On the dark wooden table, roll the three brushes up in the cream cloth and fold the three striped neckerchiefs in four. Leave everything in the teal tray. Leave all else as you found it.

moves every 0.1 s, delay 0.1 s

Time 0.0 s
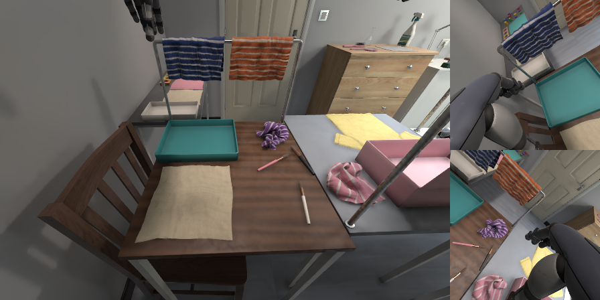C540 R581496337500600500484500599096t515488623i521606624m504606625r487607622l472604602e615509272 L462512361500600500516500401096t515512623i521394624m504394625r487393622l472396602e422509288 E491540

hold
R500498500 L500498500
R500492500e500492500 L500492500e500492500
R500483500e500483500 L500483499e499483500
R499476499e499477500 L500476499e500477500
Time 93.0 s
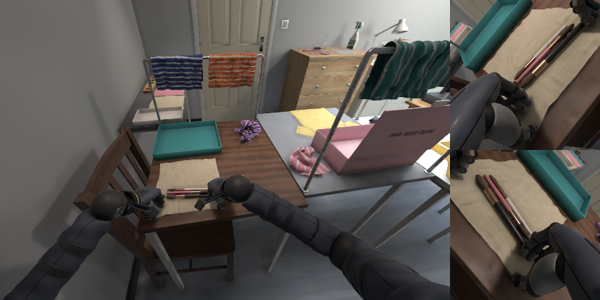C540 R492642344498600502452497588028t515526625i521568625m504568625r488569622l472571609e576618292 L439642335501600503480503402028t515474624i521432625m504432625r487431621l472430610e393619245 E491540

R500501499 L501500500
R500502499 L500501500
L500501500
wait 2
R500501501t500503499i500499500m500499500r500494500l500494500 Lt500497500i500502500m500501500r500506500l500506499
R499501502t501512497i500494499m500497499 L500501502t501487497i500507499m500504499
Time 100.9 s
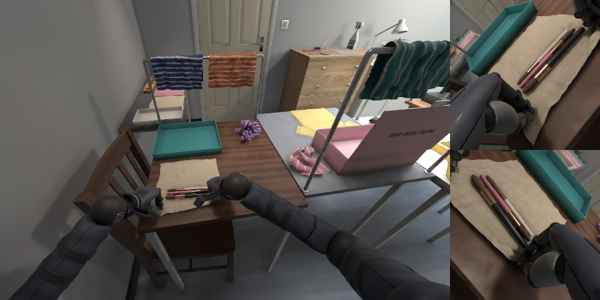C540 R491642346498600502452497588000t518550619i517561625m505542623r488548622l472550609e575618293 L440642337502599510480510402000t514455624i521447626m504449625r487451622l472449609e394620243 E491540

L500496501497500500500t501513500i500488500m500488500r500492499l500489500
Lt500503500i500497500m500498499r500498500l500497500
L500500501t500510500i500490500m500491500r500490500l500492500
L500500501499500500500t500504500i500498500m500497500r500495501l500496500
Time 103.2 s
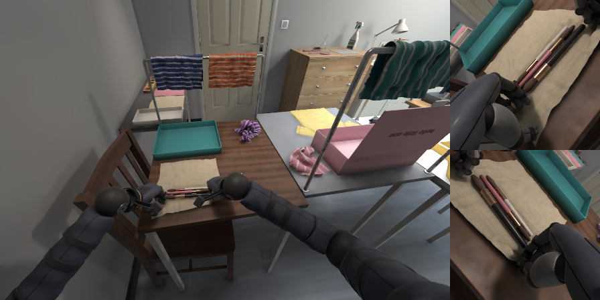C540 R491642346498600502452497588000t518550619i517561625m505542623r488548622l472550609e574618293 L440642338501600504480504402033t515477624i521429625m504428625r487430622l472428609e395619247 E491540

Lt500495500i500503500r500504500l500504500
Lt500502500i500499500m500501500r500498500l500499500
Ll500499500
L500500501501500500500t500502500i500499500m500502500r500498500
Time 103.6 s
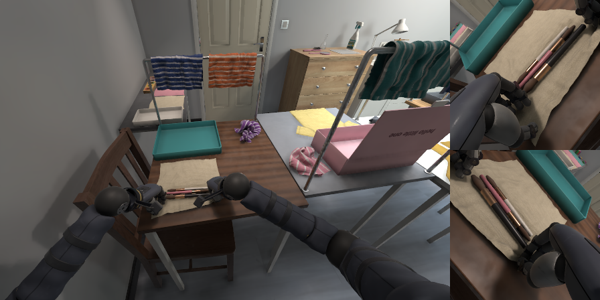C540 R491642346498600502452497588000t518550619i517561625m505542623r488548622l472550609e574618293 L440642338501600504480504402029t515474624i521431625m504429625r487431622l472430609e395619247 E491540

Li500501500
Lt500499500m500502500r500501500l500501500
Lt500493499i500503500r500505500l500505500
Lt500499500i500501500r500501500l500501500
Lt500493499i500504500m500502500r500505500l500505500
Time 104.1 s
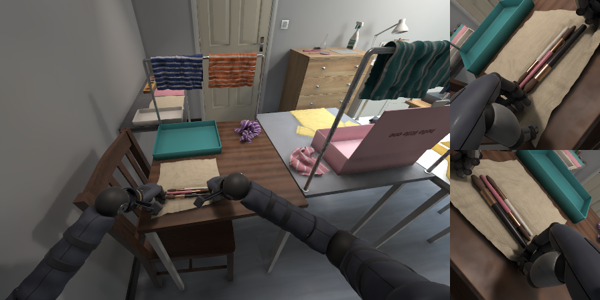C540 R491642346498600502452497588000t518550619i517561625m505542623r488548622l472550609e574618293 L440642339501600504480504402028t515474624i521432625m504432625r487431622l472430609e395619247 E491540

Lt500503501i500499500m500500501r500498500l500498500
Li500499500
Lm500499500
hold
L500500501
hold
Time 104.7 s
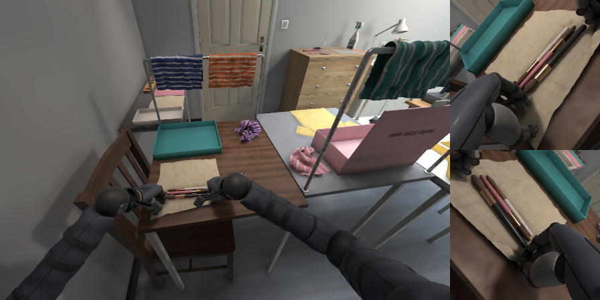C540 R491642346498600502452497588000t518550619i517561625m505542623r488548622l472550609e574618293 L440642339501600504480504402027t515474624i521432625m504432625r487431622l472429609e395619247 E491540

L500501500
hold
L500502500499500500500
L500503500i500501500m500501500r500501500
hold
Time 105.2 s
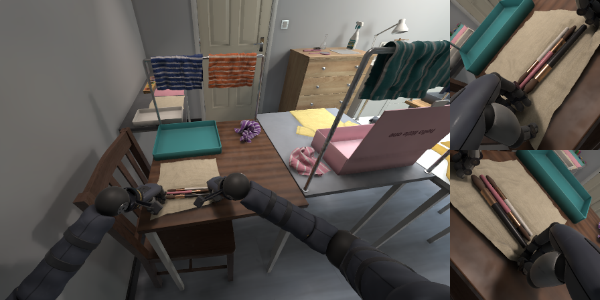C540 R491642346498600502452497588000t518550619i517561625m505542623r488548622l472550609e574618293 L440642339501600504480504402028t515474624i521432625m504432625r487431622l472429609e395619248 E491540

Lt500499500i500499500m499500500r500503500l500503500
Lt500494499i500502500m500501500r500505500l500506500
Lt501489498i500504499m500502499
Lt501482495i500508498m500504498
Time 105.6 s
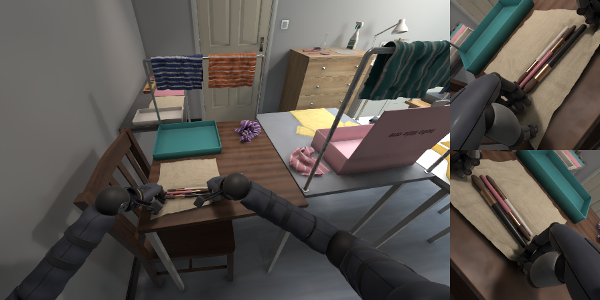C540 R491642346498600502452497588000t518550619i517561625m505542623r488548622l472550609e574618293 L440642339501600504480504402024t515472624i521433625m504433625r487435622l472433609e395619248 E491540

Lt502482494i499509497m500505498r500502500
Lt500494499i500503500m500502500r500502500l501501500
Lt499514504i500495502m500498502r500497500l500497500
Lt498516505m500498502r500497500l500497500
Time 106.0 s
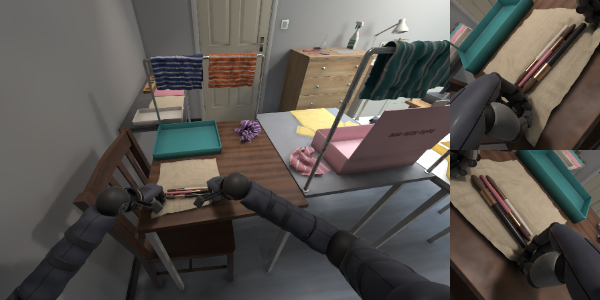C540 R491642346498600502452497588000t518550619i517561625m505542623r488548622l472550609e574618293 L440643339501600503480504402003t516457620i521441623m504437624r487438622l472436609e395619248 E491540

hold
Li500499501r500500499l501500500
Lt500505501m500501500r500501500l500501500
Lt500500501i500501500r500506500l500506500
Lt500494499i500504499m500503499
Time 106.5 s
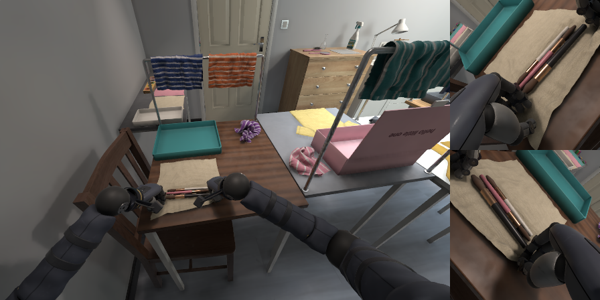C540 R491642346498600502452497588000t518550619i517561625m505542623r488548622l472550609e574618293 L440642339501600504480504402018t515468623i521435626m504435625r487435621l473433609e395619248 E491540

Lt501489497i500506498m500504499
Lt500503501i500501500m500501500r500497500l500497500
hold
Lt499508502i500497501r500497500
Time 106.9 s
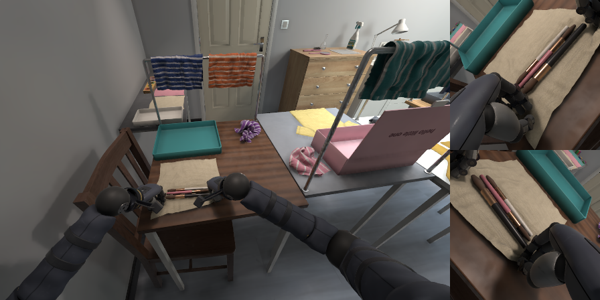C540 R491642346498600502452497588000t518550619i517561625m505542623r488548622l472550609e574618293 L440642339501600504480504402007t516462622i521440624m504439625r487440622l472438609e395619248 E491540

Lt499507501
R500500500 Lt499506501
Lt500507501
Lt500506502i500501500
Lt500506502
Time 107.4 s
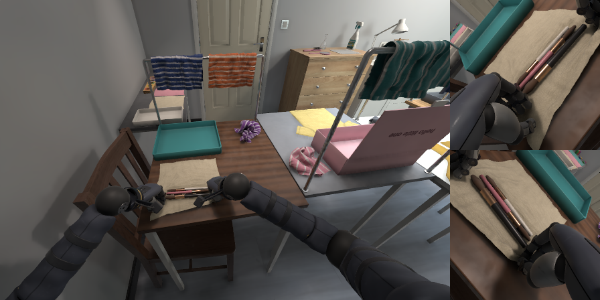C540 R491642346498600502452497588000t518550619i517561625m505542623r488548622l472550609e574618293 L440642339501600504480504402015t515467623i521437625m504437625r487437622l472434609e395619248 E491540

Lt499506502
hold
L500502499t499507501i500499500m500499500r500499500
L500500498500500500500
L499498497501500500500t499508501i500498500m500498500l500499500
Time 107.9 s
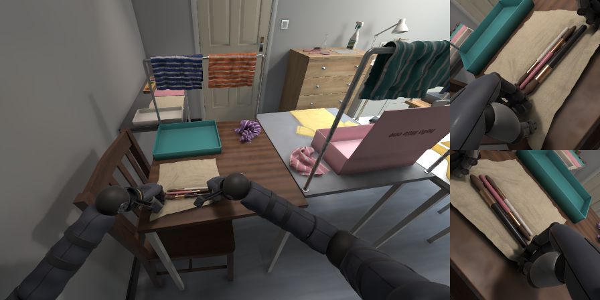C540 R491642346498600502452497588000t518550619i517561625m505542623r488548622l472550609e574618293 L440642339501600504480504402017t515469625i521437625m504437625r487437622l472434609e395619248 E491540

L499496497m500499500r500499500
L500495497t500504500i500497500m500497500r500497500l500497500
L500497496501500499500t501498499
L500499496t501499499i500496500m500496500r500496500l501495500
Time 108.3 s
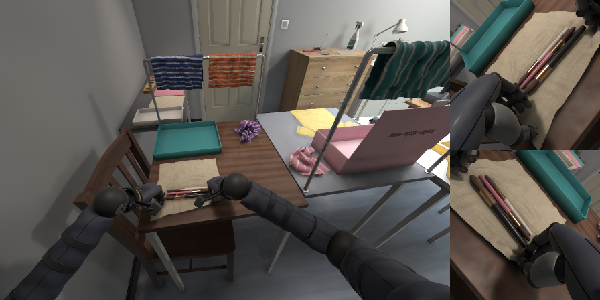C540 R491642346498600502452497588000t518550619i517561625m505542623r488548622l472550609e575618293 L440641338501600505480505402026t514477625i521435625m504435625r487435622l472433609e394619247 E491540

L500500495500500500500
L500500495t500503500i500495500m500495500r500495500l500495500
L500500495
L500500496t500502500i500498500m500498500
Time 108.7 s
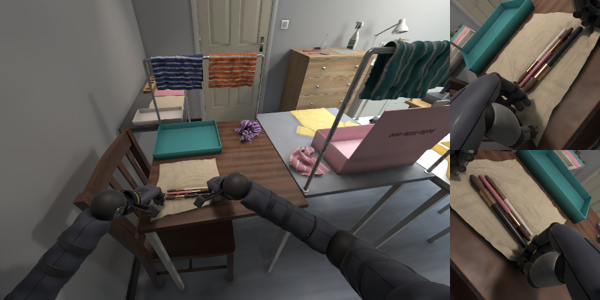C540 R491642346498600502452497588000t518550619i517561625m505542623r488548622l472550609e575618293 L440640336501600505480505402030t515476625i521431625m504431625r487430622l473428609e394619245 E491540

L500501498
L500503499
L500504500
L500504500
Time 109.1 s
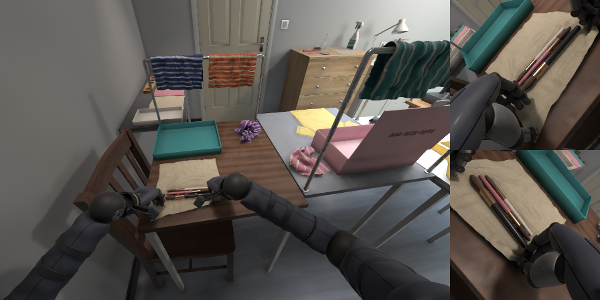C540 R491642346498600502452497588000t518550619i517561625m505542623r488548622l472550609e575618293 L440641335501600505480505402034t515478625i521429625m504429625r487428622l472426609e393619244 E491540

L500504500
L500504500
hold
hold
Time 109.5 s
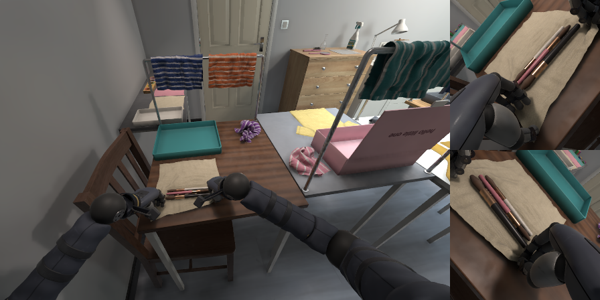C540 R491642346498600502452497588000t518550619i517561625m505542623r488548622l472550609e574618293 L439642335501600505480505402034t515478624i521429625m504429625r487428622l472426609e393619244 E491540

Lt501499500i500501500m500501500r500501500l500501500
L500504500501500500500t501498500m501500500r500504500l500503500
Lt501494499i500503500m500501500r500506500l500506500
L500504501501500500500t501488498i500505499m500502500
Lt502480495i500509498m500505499r500503500
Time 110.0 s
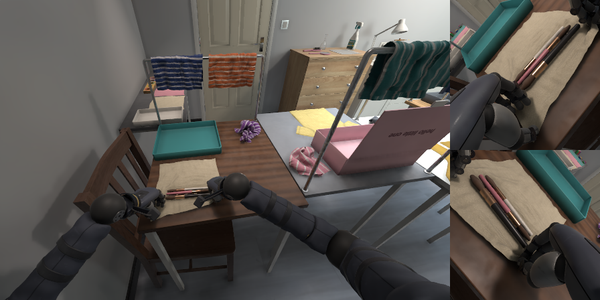C540 R491642346498600502452497588000t518550619i517561625m505542623r488548622l472550609e574618293 L439642335501600506480506402033t515478624i521430625m504429625r487430622l472428609e393619244 E491540

L500503501501500500500t502481495i500509497m500505498r500502500l500502500
Lt500507502i500497501m500501500r500498500l500498500
L500500500502500499500t499512504i500495502m500498501r500500499l501500500
Lt499514504m500499502r500498500l501498500
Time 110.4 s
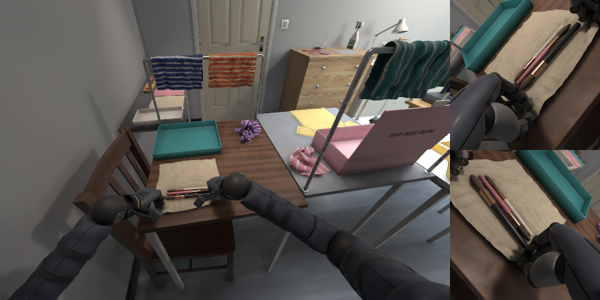C540 R491642346498600502452497588000t518550619i517561625m505542623r488548622l472550609e575618293 L440643335501600507480507402009t516460621i521438623m504434624r487434622l472432609e394620243 E491540

Lt499508502m500499500r500501500l500501500
L500503500500500500500t499508502m500501500r500499500l500499500
L500503500501500500500t499505501i500501500r500503500l500502500
Lt499506501m500502500r500501500l500501500
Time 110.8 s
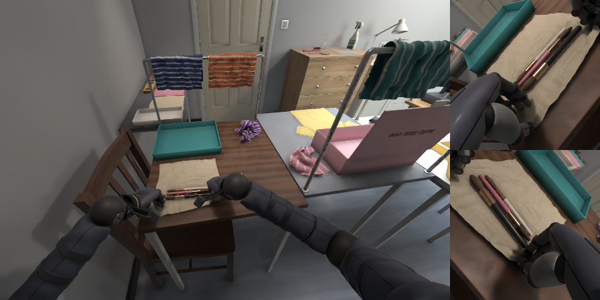C540 R491642346498600502452497588000t518550619i517561625m505542623r488548622l472550609e574618293 L440642336502600509480509402021t516469624i521433626m504432625r487433622l472431609e393620242 E491540

Lt499504501i500502500m500502500
L499503500500500500500t500498500i500503499m500501500r500504500l500504500
L499503500501500500500t501491498i500506498m500502499
Lt501484495i500509497m500504498l500504500
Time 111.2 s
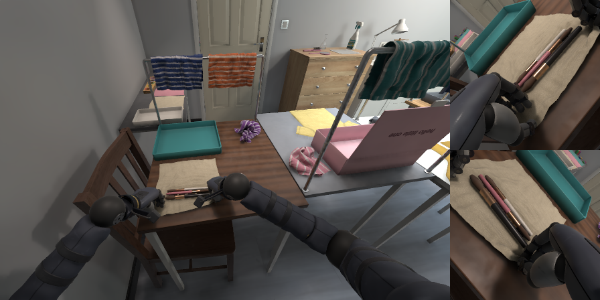C540 R491642346498600502452497588000t518550619i517561625m505542623r488548622l472550609e574618293 L440642336502599510480510402018t516468623i521436625m504434625r487436622l472434609e393620242 E491540

Lt499505501i500498501m500501500r500497500l500498500
Lt499511503m500499501
L501500500
Lt499511503
